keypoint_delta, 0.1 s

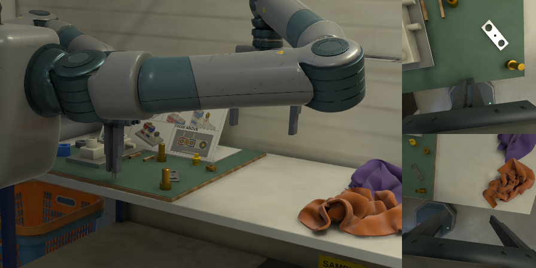R 143 275 1298, 0 100 0, 86 0 -51, 128. L -205 445 1507, 0 100 0, 86 0 -51, 11. Base. Camera 495, 1 23 97, 100 -4 0

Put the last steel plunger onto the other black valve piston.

R500500500500500500500500500 L499462513491500505509500494 B500500500
